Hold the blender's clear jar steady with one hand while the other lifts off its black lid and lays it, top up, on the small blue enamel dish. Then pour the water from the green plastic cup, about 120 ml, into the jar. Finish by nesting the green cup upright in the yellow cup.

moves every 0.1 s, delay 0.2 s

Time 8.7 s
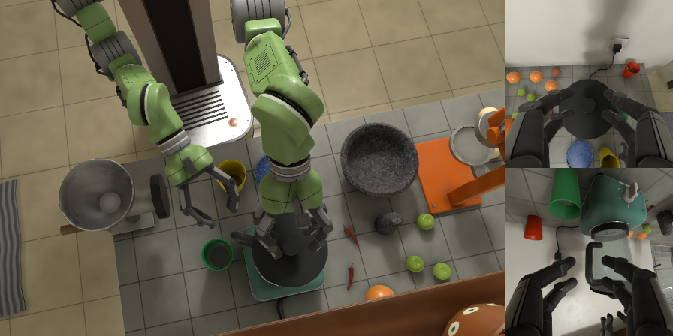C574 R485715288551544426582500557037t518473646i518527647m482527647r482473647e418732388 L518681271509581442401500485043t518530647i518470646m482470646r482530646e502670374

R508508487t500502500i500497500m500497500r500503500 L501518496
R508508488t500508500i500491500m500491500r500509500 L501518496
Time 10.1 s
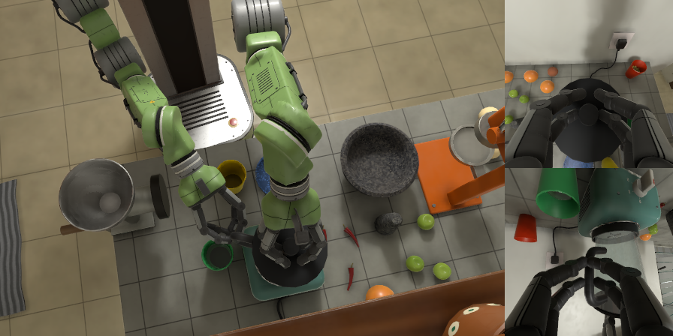C574 R490720280551544426582500557000t518492644i518504642m482513646r482487646e421731383 L519693267509581442401500485007t518513643i518490642m482479646r482521646e503676373

Rm500498500
Rr500503499
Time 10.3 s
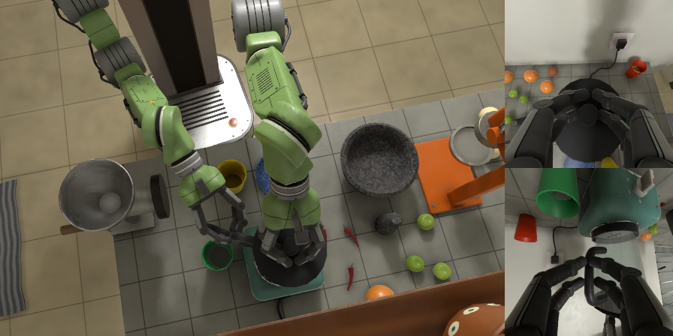C574 R490720280551544426582500557005t518489646i518510646m482515647r482485647e421731383 L519693267509581442401500485003t518512643i518493641m482479646r482521646e503676373

Rm500497499 Lm500503500r500497500
hold
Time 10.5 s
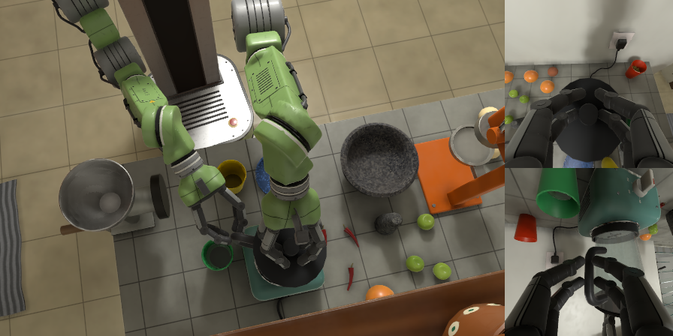C574 R490720280551544426582500557009t518487647i518512646m482515647r482485648e421731383 L519693267509581442401500485017t518518646i518485645m482478647r482522647e503676373

R499499502r500503499
Rm500497499r500504499 Lm500504499r500496499
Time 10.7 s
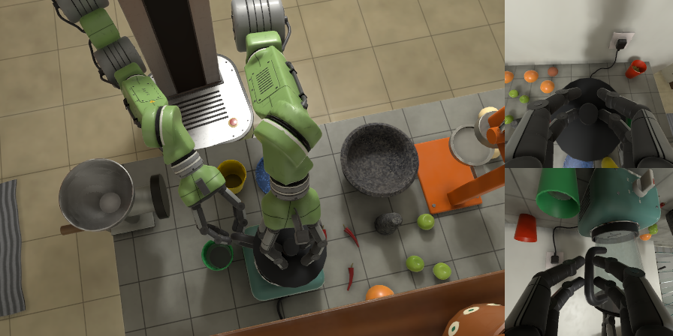C574 R490720280551544426582500557010t518487647i518513646m482514647r482485647e421731383 L519693267509581442401500485023t518519647i518481646m482478647r482522647e503676373

hold
Rm500496498r500504498
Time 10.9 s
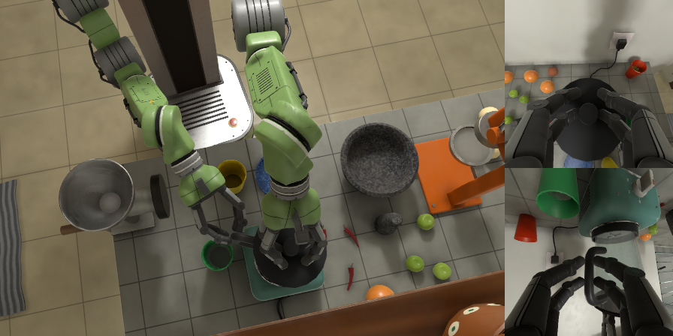C574 R490720280551544426582500557010t518487647i518513646m482514647r482485647e421731383 L519693267509581442401500485023t518520647i518481646m482478647r482522647e503676373

Rr500504498 Lm500505499r500496499
L499498502r500495499
R500499501r500505498 L499497502
Rm500495498 L499493502m500505498
L500488502m500506498
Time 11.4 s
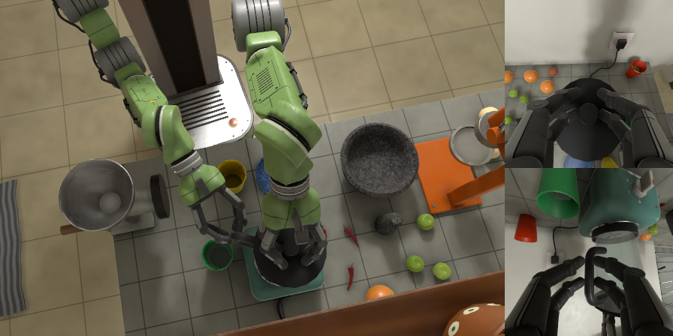C574 R490720280551544426582500557010t518487647i518513646m482514647r482486647e421731383 L519693267509581442401500485023t518520647i518481646m482479647r482521647e503676373

L500483506r500494498
Rr500505498 L499480512
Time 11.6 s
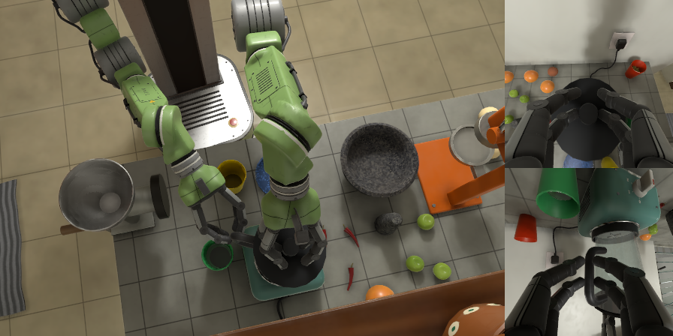C574 R490720280551544426582500557010t518487647i518513646m482514647r482486647e421731383 L519692267509581442401500485023t518520647i518481646m482479647r482521647e503675373

Rm500495499 L499480521m500506498
Rm500494499 L499482531r500494498
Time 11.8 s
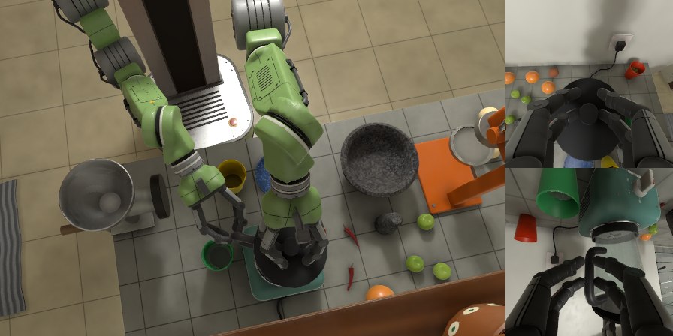C574 R490720280551544426582500557010t518487647i518513646m482514647r482486647e421731383 L519689268509581442401500485023t518520647i518481646m482479647r482521647e503673373

Rr500506498 L500486541
Rm500494498 L500491549501499500500
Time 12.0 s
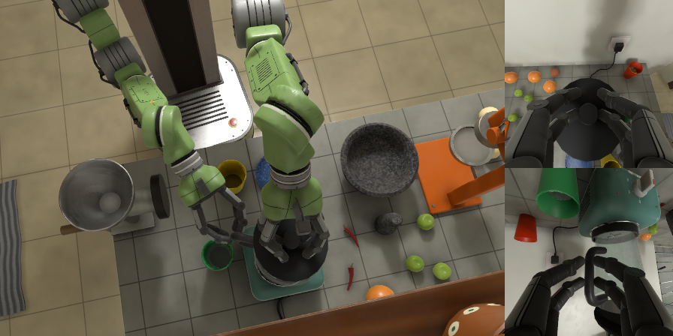C574 R490720280551544426582500557010t518487647i518513646m482514647r482486647e421731383 L519685271509581441401500485023t518520647i518481646m482479647r482521647e503674374

L501498553m500507498r500493498
L501506554501499500500
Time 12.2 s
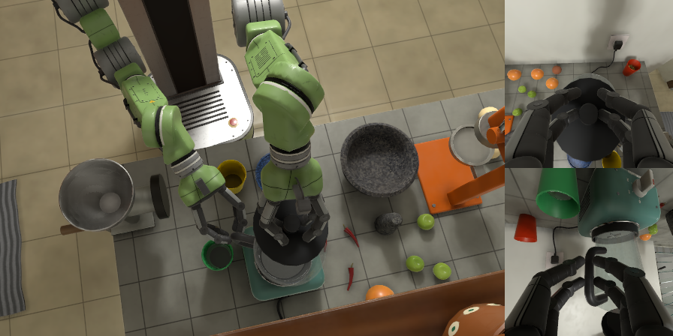C574 R490720280551544426582500557010t518487647i518513646m482514647r482486647e421731383 L519682279509580441401500485023t518520647i518481646m482479647r482521647e503678377

Rm500494498 L502514552501499500500
Rr500507498 L504523548
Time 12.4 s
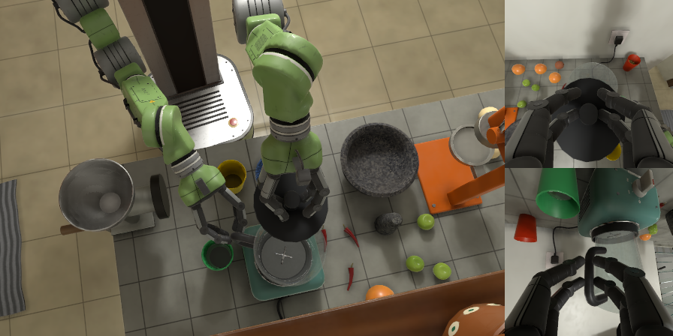C574 R490720280551544426582500557010t518487647i518513646m482514647r482486647e421731383 L519681289510580441401500484023t518520647i518481646m482479647r482521647e503683382

L505532542502499500500
L504540536502498500500
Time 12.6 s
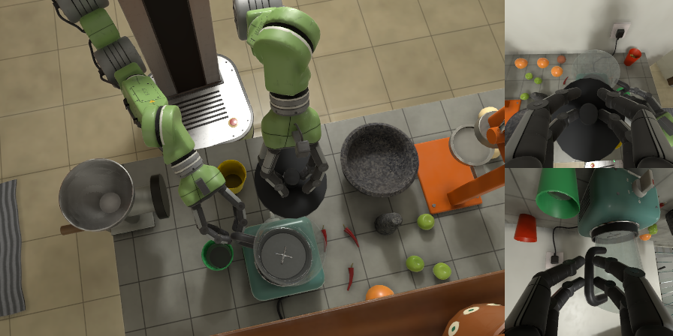C574 R490720280551544426582500557010t518487647i518513646m482514647r482486647e421731383 L519683297510580441401500484023t518520647i518481646m482479647r482521647e503690389

L504546529m500508498r500493498
Rm500493497 L504550523501499500500
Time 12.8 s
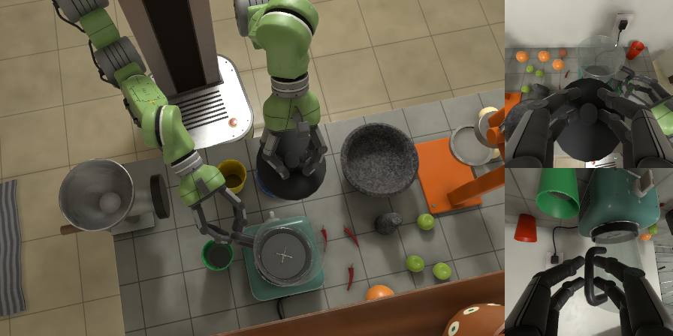C574 R490720280551544426582500557010t518487647i518513646m482514647r482486647e421731383 L520690308510580441401500483023t518520647i518481646m482479647r482521647e503697395

Rr500508497 L503553518501499500500m500508497r500492497
L501554514
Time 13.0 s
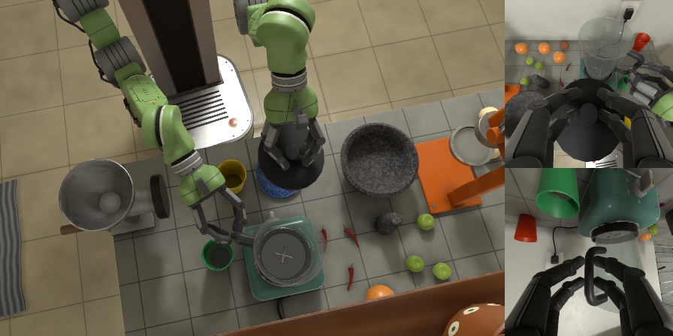C574 R490720280551544426582500557010t518487647i518513646m482514647r482486647e421731383 L521699314511580442402500481023t518520647i518481646m482479647r482521647e502705402

L500555511501499500500
L498555508500499500500
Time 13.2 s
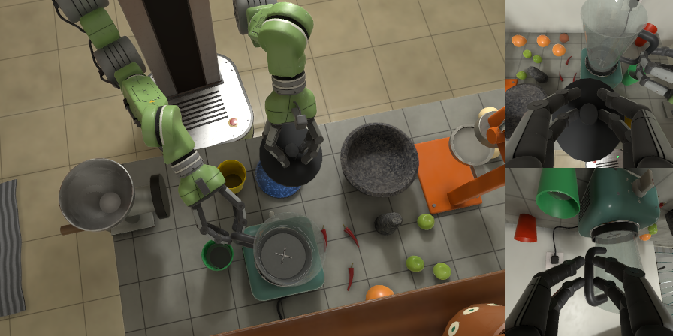C574 R490720280551544426582500557010t518487647i518513646m482513647r482486647e421731383 L522706317511580442402500481023t518520647i518481646m482479647r482521647e502714407

L496554506500499500500r500492498
L495553505500499500500
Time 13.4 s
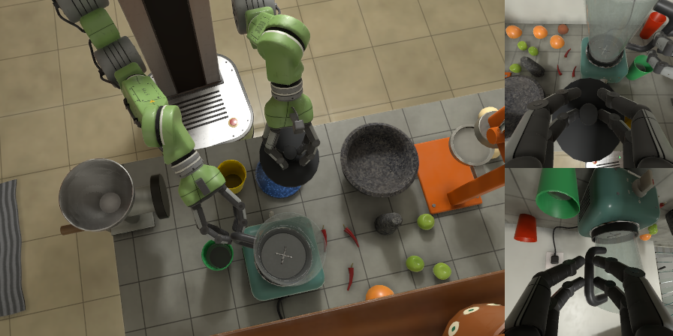C574 R490720280551544426582500557010t518487647i518513646m482514647r482486647e421731383 L522720320512581442402500480023t518520647i518481646m482479646r482520646e501721412

Rr500509497 L495549504
L495545503m500508498
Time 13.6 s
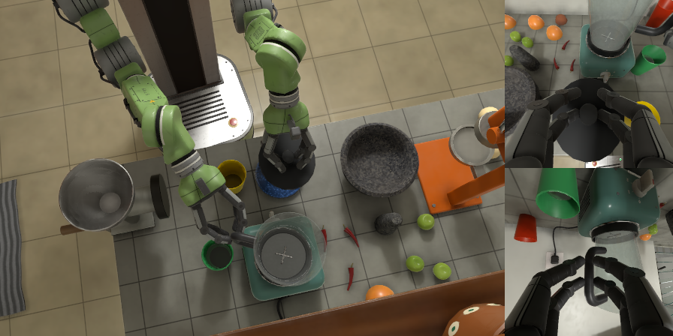C574 R490720280551544426582500557010t518487647i518513646m482514647r482486647e421731383 L521732321512581442402500480023t518520647i518481646m482480646r482520646e499727417

L495536502
Rm500492497 L496529502
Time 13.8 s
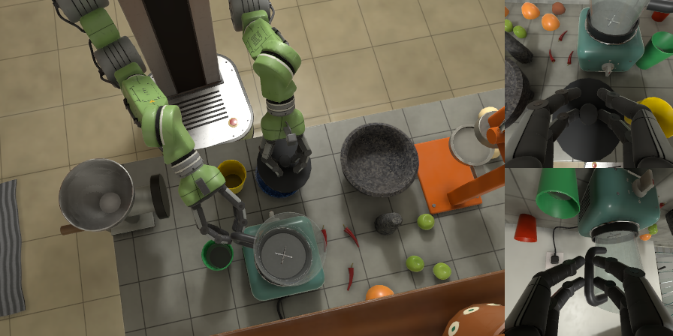C574 R490720280551544426582500557010t518487647i518513646m482514647r482486647e421731383 L520742322513581443402500479023t518520647i518481646m482480646r482520646e498732422

L498519502500499500500
L499512501
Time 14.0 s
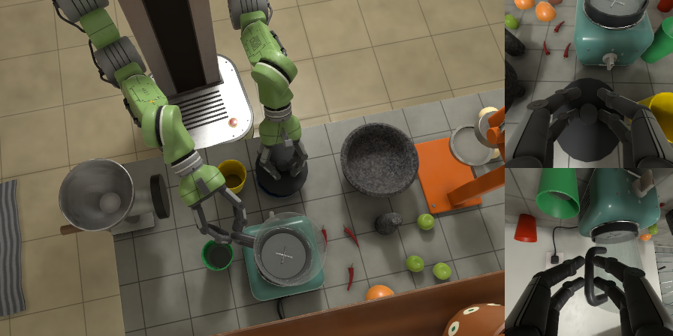C574 R490720280551544426582500557010t518487647i518513646m482514647r482486647e421731383 L520749322512581443402500479023t518520647i518481646m482480646r482520646e497735425

L500505501r500492498
hold
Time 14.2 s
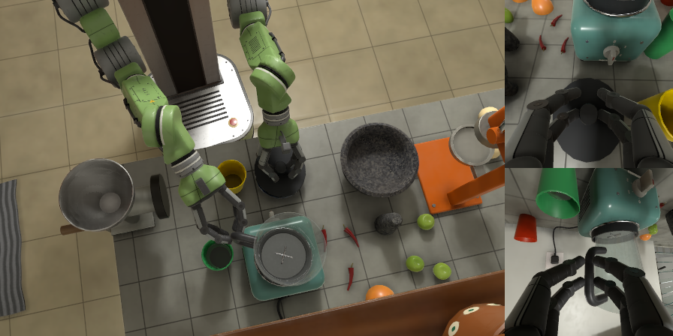C574 R490720280551544426582500557010t518487647i518513646m482514647r482486647e421731383 L519755322513581443402500479023t518520647i518481646m482480647r482520646e496737427

hold
Lm500509498
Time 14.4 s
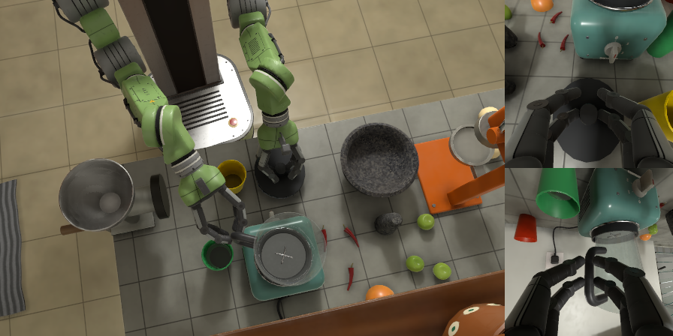C574 R490720280551544426582500557010t518487647i518513646m482514647r482486647e421731383 L519757322513581443402500478023t518520647i518481646m482480646r482520646e496737427

Rm500491497
Rr500509497
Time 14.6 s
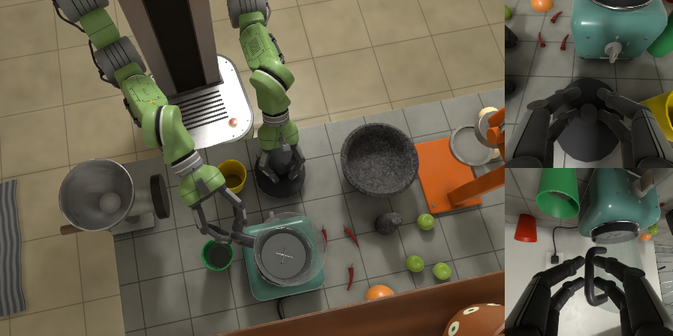C574 R490720280551544426582500557010t518487647i518513646m482514647r482486647e421731383 L519757322513581443402500478023t518520647i518481646m482480647r482520647e496737427

Lr500491498
Rr500510496 L499499500
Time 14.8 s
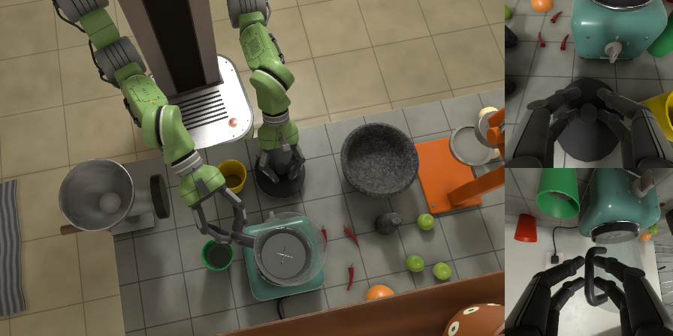C574 R490720280551544426582500557010t518487647i518513646m482514647r482486647e421731383 L519757322513581443402500478023t518520647i518481646m482480647r482520647e496737427

hold
hold
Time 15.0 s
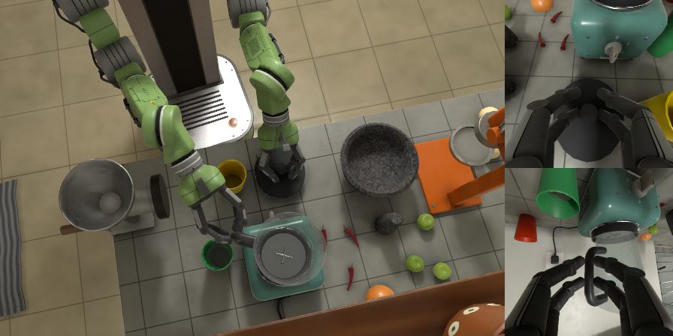C574 R490720280551544426582500557010t518487647i518513646m482514647r482486647e421731383 L519757322513581443402500478023t518520647i518481646m482480647r482520647e496737427

hold
Lr500491497
